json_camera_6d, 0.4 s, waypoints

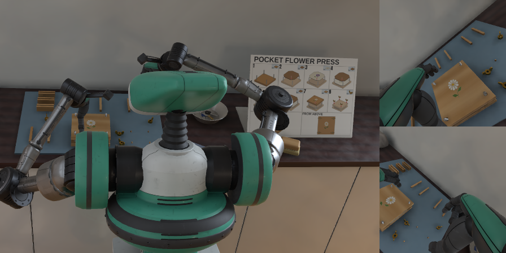R -144 -120 1779, -27 80 54, -39 -60 70, 47, tips 15 3 124, 15 85 125, 6 44 74, -10 40 66, -21 39 60. L -355 -20 1789, -9 78 62, 8 63 -78, 96, tips 15 30 112, 21 -124 112, 4 -124 114, -13 -125 110, -29 -119 90. Base. Camera 1184, 12 -79 -60
{"right": {"position": [-0.144, -0.120, 1.779], "rotation": [-0.883, 0.021, -0.469, -0.385, -0.605, 0.697], "gripper": 0.047, "thumb": [0.015, 0.003, 0.124], "index": [0.015, 0.085, 0.125], "middle": [0.006, 0.044, 0.074], "ring": [-0.010, 0.040, 0.066], "little": [-0.021, 0.039, 0.060]}, "left": {"position": [-0.355, -0.020, 1.789], "rotation": [0.993, 0.018, 0.120, 0.082, 0.626, -0.775], "gripper": 0.096, "thumb": [0.015, 0.030, 0.112], "index": [0.021, -0.124, 0.112], "middle": [0.004, -0.124, 0.114], "ring": [-0.013, -0.125, 0.110], "little": [-0.029, -0.119, 0.090]}, "base": [0.000, 0.000, 0.000]}

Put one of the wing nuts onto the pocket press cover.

{"right": {"position": [-0.157, -0.101, 1.790], "rotation": [-0.895, -0.027, -0.445, -0.333, -0.626, 0.706], "gripper": 0.020, "thumb": [0.015, 0.021, 0.124], "index": [0.015, 0.065, 0.126], "middle": [0.006, 0.044, 0.074], "ring": [-0.010, 0.040, 0.067], "little": [-0.021, 0.039, 0.059]}, "left": {"position": [-0.409, 0.010, 1.727], "rotation": [0.994, 0.110, -0.005, -0.070, 0.606, -0.793], "gripper": 0.096, "thumb": [0.015, 0.030, 0.112], "index": [0.021, -0.125, 0.112], "middle": [0.004, -0.124, 0.114], "ring": [-0.013, -0.125, 0.110], "little": [-0.029, -0.121, 0.089]}, "base": [0.000, 0.000, 0.000]}
